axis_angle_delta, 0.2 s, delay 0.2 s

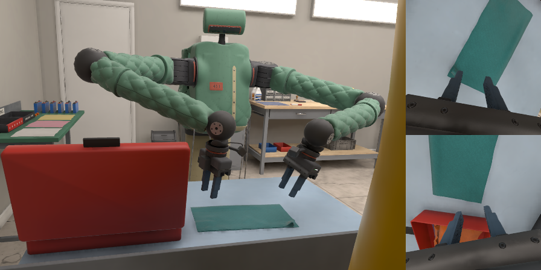R 782 -222 128, -8 -10 -99, 94 33 -10, 41. L 783 43 119, -11 -35 -93, -96 -22 19, 41. Base. Camera 1623 -449 504, -95 23 -22, 22 97 4

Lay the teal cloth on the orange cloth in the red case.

right position: 0.3 -0.2 -0.5; rotation: 0.23 0.06 0.97 15.5
left position: -3.4 -6.2 -0.1; rotation: 0.26 -0.03 0.96 16.5
base: 0.0 0.0 0.0
